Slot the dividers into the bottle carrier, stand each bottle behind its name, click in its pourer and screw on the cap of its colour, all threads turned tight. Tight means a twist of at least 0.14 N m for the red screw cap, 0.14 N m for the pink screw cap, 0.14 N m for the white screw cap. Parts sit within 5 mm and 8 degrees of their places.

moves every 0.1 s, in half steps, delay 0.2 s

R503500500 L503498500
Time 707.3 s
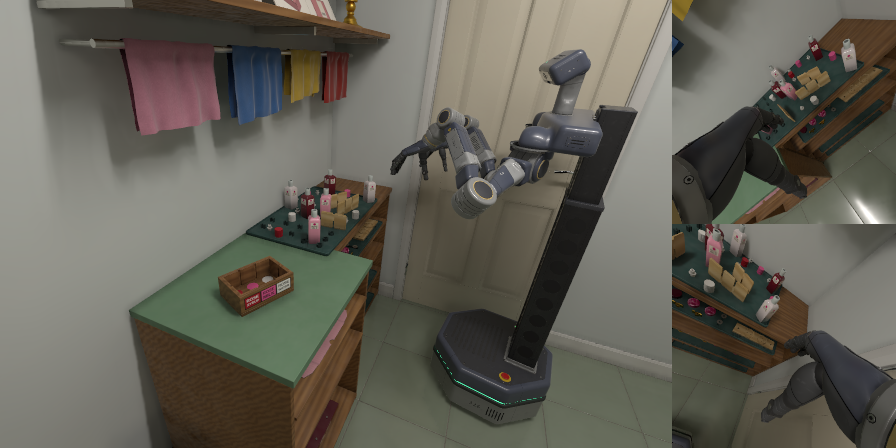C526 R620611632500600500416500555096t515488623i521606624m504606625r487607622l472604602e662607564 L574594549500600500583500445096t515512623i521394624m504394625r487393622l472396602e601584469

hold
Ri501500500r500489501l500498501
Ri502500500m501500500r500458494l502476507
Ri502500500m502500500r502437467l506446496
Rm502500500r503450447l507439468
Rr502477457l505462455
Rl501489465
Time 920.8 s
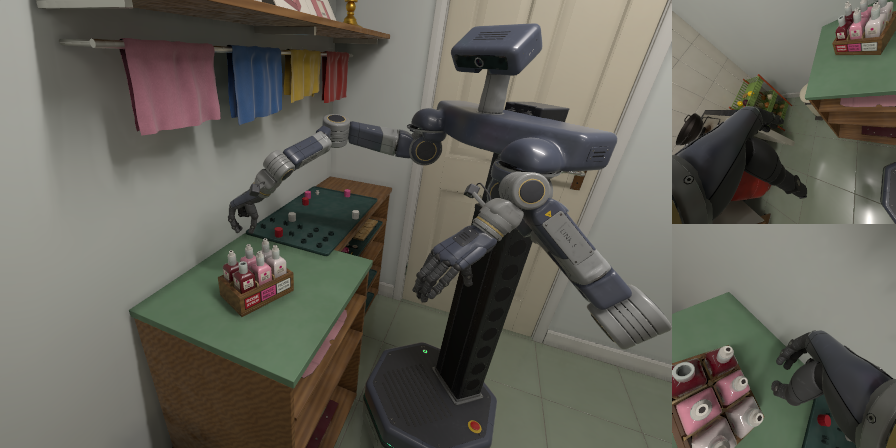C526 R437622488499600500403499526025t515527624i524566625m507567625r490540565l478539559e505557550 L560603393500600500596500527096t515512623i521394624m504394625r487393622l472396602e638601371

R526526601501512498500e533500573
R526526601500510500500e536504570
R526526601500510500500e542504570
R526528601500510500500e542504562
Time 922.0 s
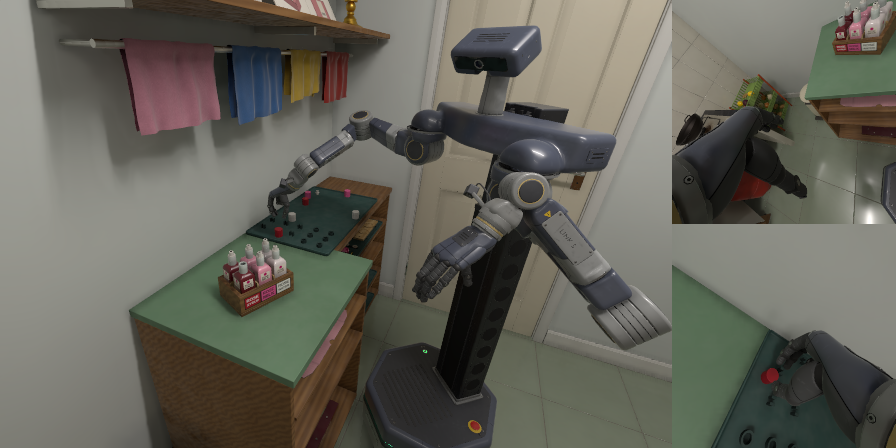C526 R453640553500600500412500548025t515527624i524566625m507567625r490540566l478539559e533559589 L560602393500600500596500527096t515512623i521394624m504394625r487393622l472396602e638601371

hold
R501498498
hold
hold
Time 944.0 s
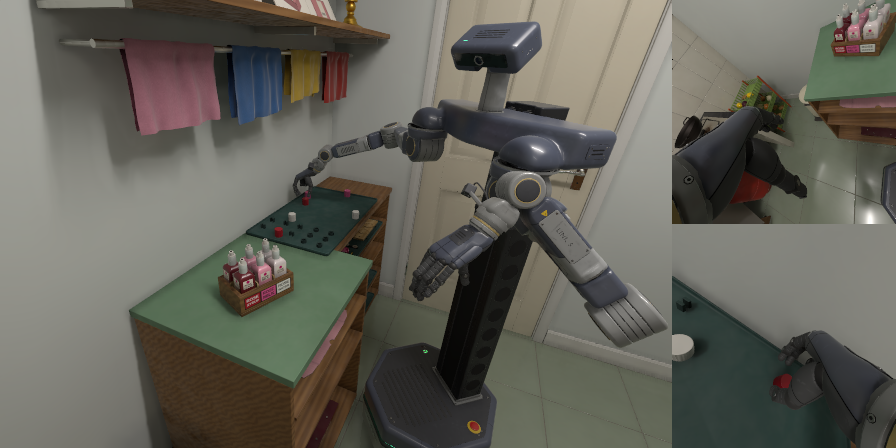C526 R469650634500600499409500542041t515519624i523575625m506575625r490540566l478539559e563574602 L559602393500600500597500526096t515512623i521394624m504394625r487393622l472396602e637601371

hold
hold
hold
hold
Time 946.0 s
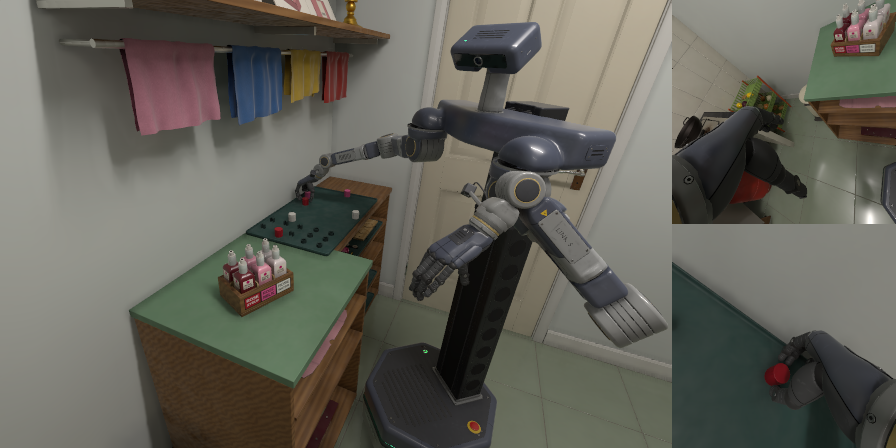C526 R470659639500600500409500541041t515519624i523575625m506575625r490540566l478539559e561581600 L559602393500600500597500526096t515512623i521394624m504394625r487393622l472396602e637601371

R503498500
Rt500504500i500495500m500495500
Rt500503500i500495500m500495500
Rt500503500i500495500m500495500
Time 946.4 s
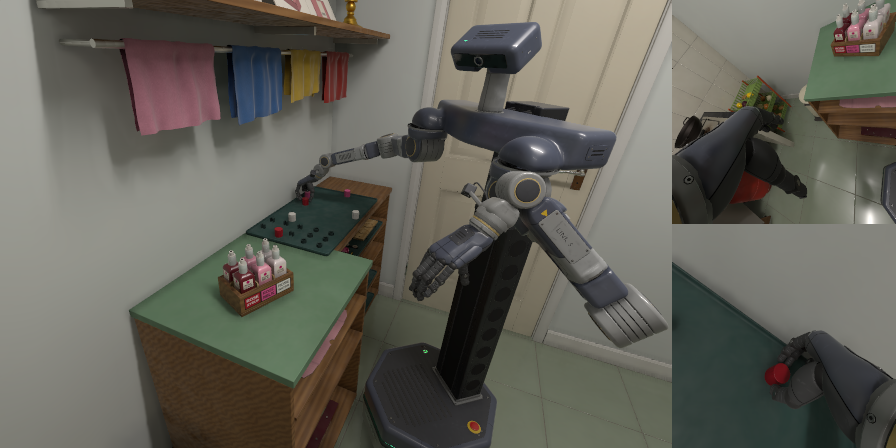C526 R470659639500600500409500541034t515522624i523571625m506571625r490540566l478539559e561581600 L559602393500600500597500526096t515512623i521394624m504394625r487393622l472396602e637601371

Rt500503500i500495500m500495500
Rt500499500i501500500m500495500
Ri500501500m500495500
Rt500509498i499495498m500497498r500500499l501500499
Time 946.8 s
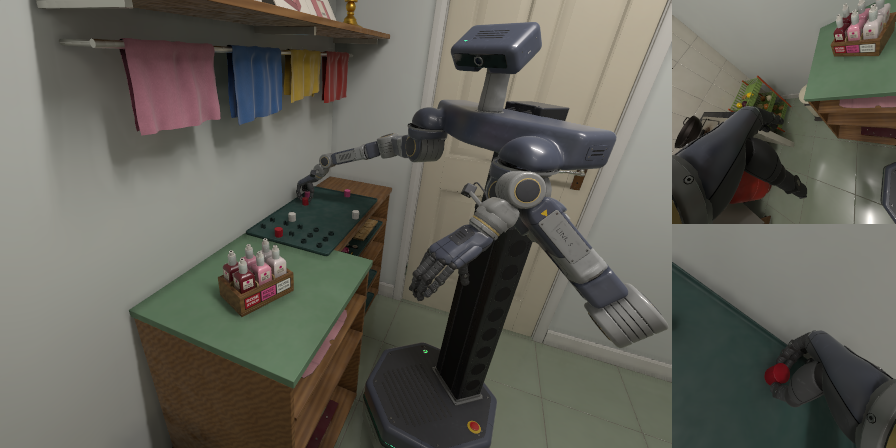C526 R470659639500600500409500541027t515523624i524566626m506565626r490540566l478539559e561581600 L559602393500600500597500526096t515512623i521394624m504394625r487393622l472396602e637601371

Rt501519496i499491498m500495497r500500497l501500497
R501490493500498500500t501514497i499494499m500497498
R499474482500492500500t501514497i499493499m499494498r500500497
R499462460500478500500t501516496i499491497m499492497r500500497l500500498
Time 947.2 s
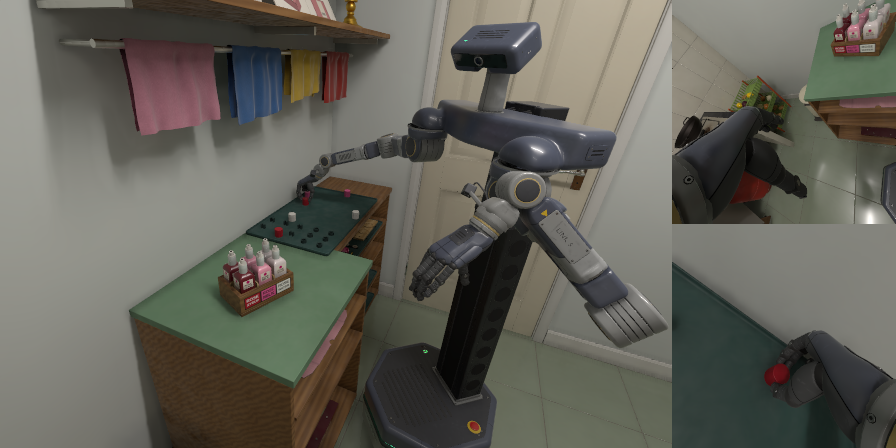C526 R470659639500600500409500541025t515525624i524565625m507564625r490540564l479540558e561580600 L559602393500600500597500526096t515512623i521394624m504394625r487393622l472396602e637601371

R497458431499462502500t502517496i499490497l500500498e524484509
R495462411499452502500t502518495i499490497m500491497r500500497l501501498
R493470407500448500500t502520495r500500497l501501498
R491476406500446500500t502522494i498488497m500490496l500501498
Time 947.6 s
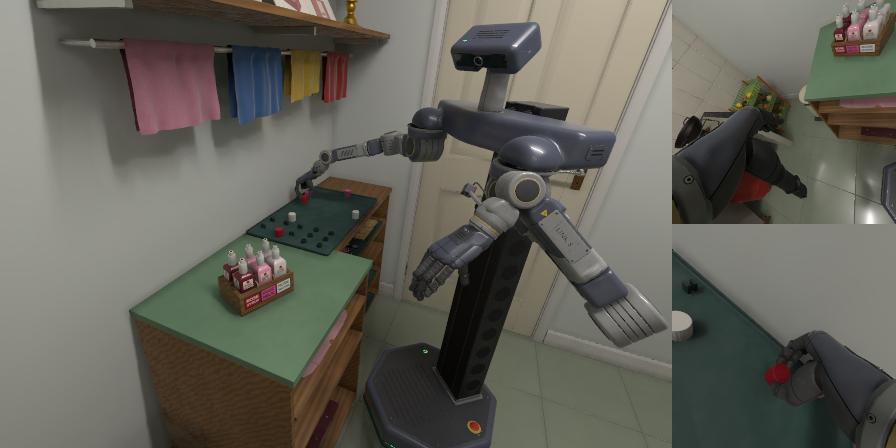C526 R469652627500600500402500521024t515525624i524565625m506564625r490540561l479540555e566577602 L559602393500600500597500526096t515512623i521394624m504394625r487393622l472396602e637601371

R493478404500448500500t503525492i498487496m500489495r500501498l500500498e498506499
R493478404498448499500t503525492m500488495l500500498e488500498
R491478403497446500500r500501499l500501498e480502496
R491480403499446502500m499488495r499501499
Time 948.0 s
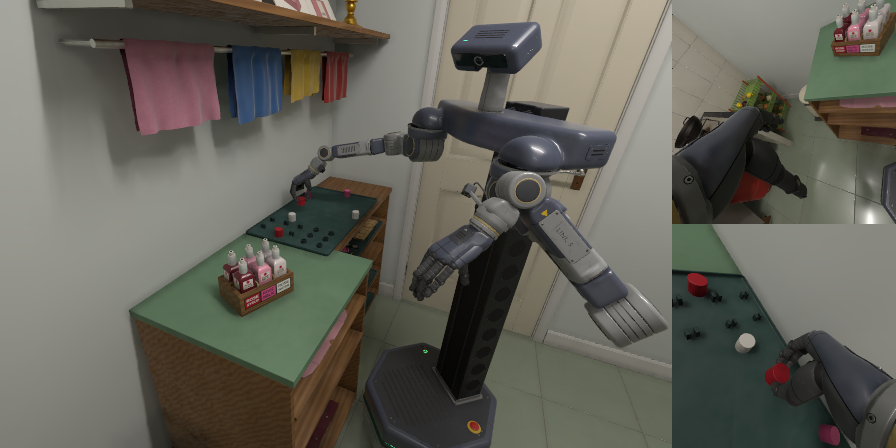C526 R467647606500600501402500481023t515526624i524565625m507564625r490540558l479541552e566578601 L559602393500600500597500526096t515512623i521394624m504394625r487393622l472396602e637601371

R493480404500448500500
R491480406498448499500
R493480407498450499500r500501499e456494490
R494482418500456500500
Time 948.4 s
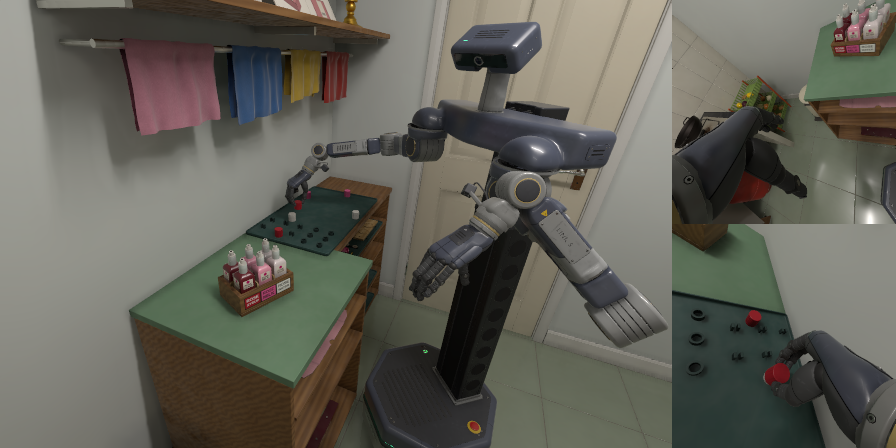C526 R464642583500600500420500440023t515526624i524564625m506564625r490541557l478542551e559580600 L559602393500600500597500526096t515512623i521394624m504394625r487393622l472396602e637601371

R497484441500466500500
R499490463499480502500
R500496484499492502500
hold
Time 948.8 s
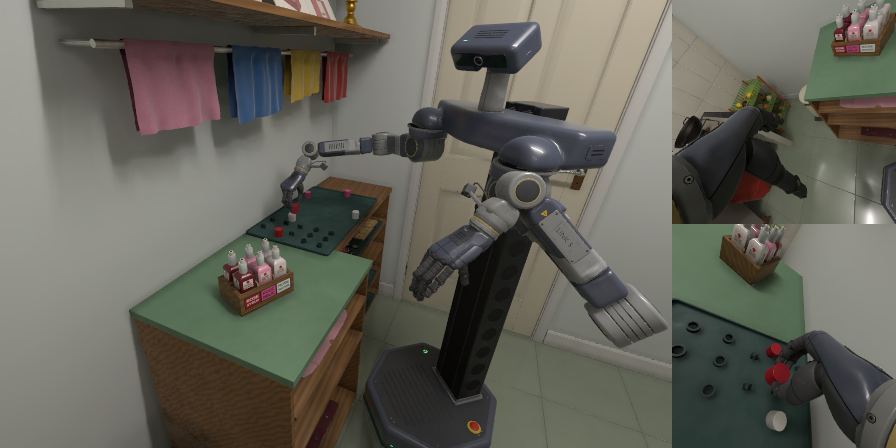C526 R463639569500600500439500421023t515526624i524564625m506564625r490542556l478542551e553579598 L559603393500600500597500526096t515512623i521394624m504394625r487393622l472396602e637601371

hold
hold
hold
R503498500 B500501500
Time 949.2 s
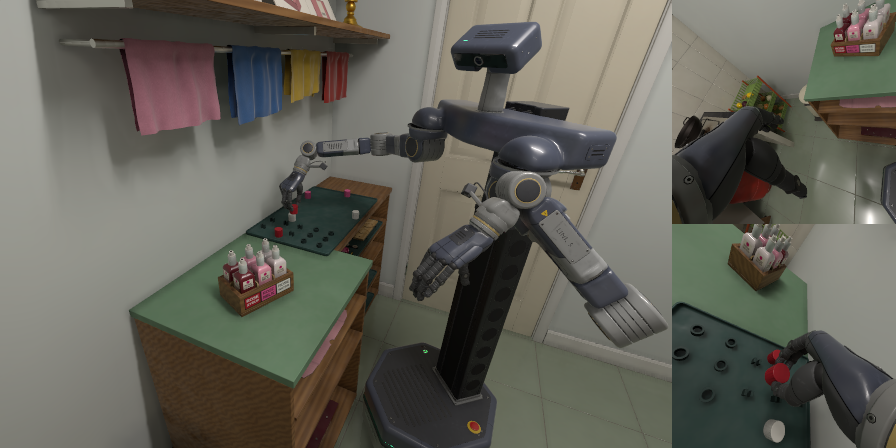C526 R463639568500600500439500420023t515526624i524564625m506564625r490542556l478542551e552579598 L559602393500600500597500526096t515512623i521394624m504394625r487393622l472396602e637601371

B503505498
Rt504525492i497486496r500501500 B509513494
B516523489
B521533484
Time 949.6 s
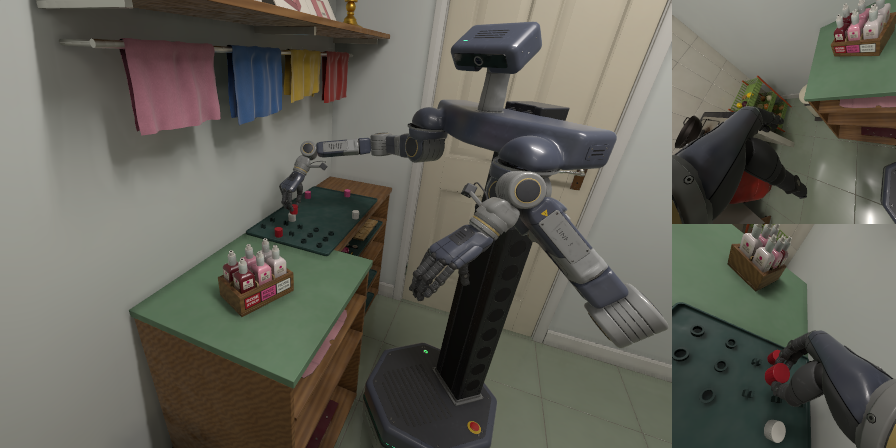C526 R463639568500600499439499421023t515526624i524564625m506564625r490542556l478542551e552579595 L558602393500600499597500526096t515512623i521394624m504394625r487393622l472396602e635601368

B526540481
B531546478
B534550476
Rt502526492i498485495m500490496 B535552474
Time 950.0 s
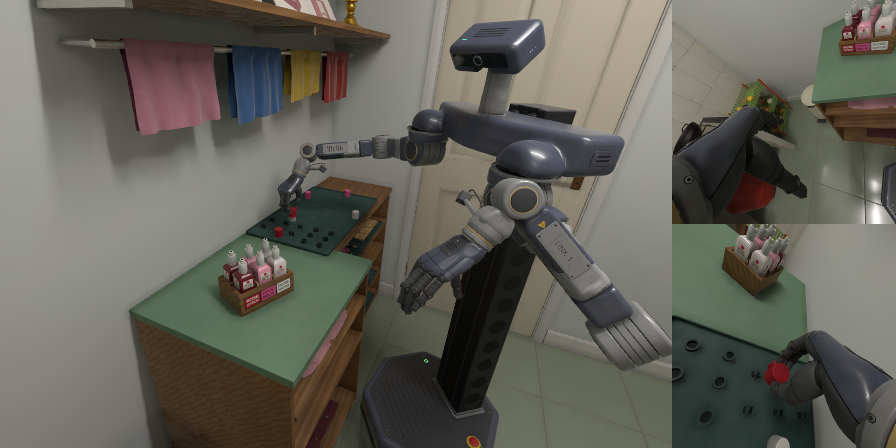C526 R462639557500600500435500424023t516525624i524565626m506563625r490543556l478542551e552579579 L547602377500600500598500521096t515512623i521394624m504394625r487393622l472396602e622601348

B536553474
B536553474
B534551476
B531546478
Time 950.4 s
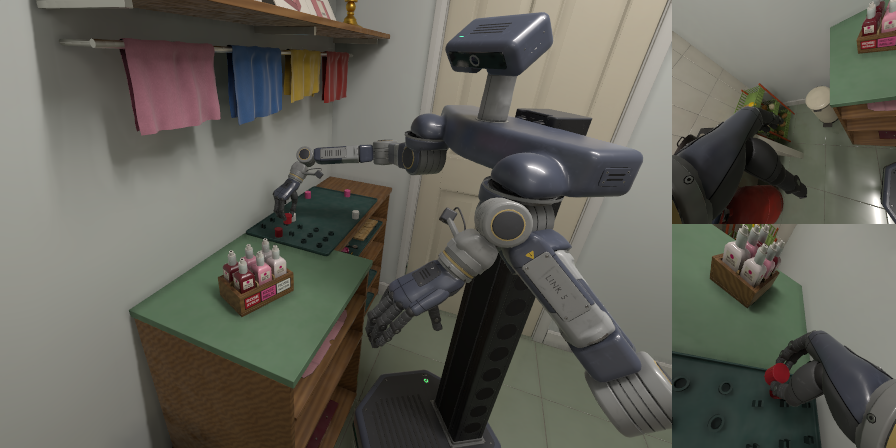C526 R458639541500600500428500430023t516526624i524565626m507563625r490543556l478542551e550579557 L527603354500600500599500512096t515512623i521394624m504394625r487393622l472396602e601601320

B527540480
B522533483
B517525488
Rt501525492 B511516493
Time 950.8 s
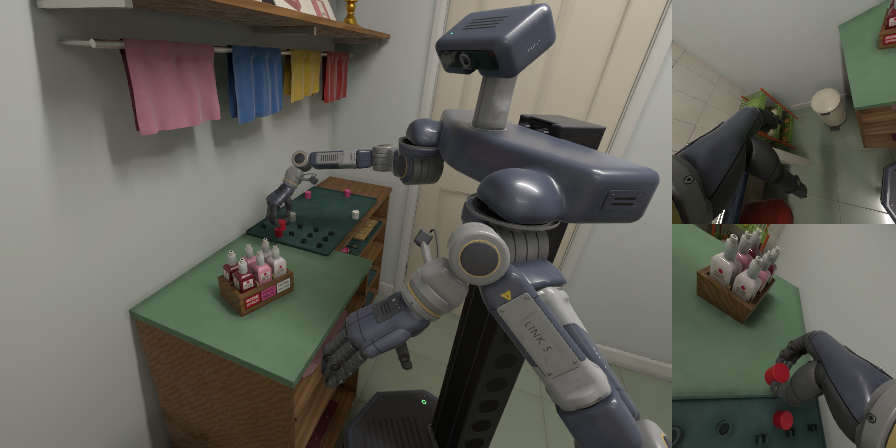C526 R455639530500600500425500434023t516526624i524565626m507563625r490543556l478542551e548579540 L513603339500600500600500506096t515512623i521394624m504394625r487393622l472396602e584601301

B504507497
hold
hold
hold
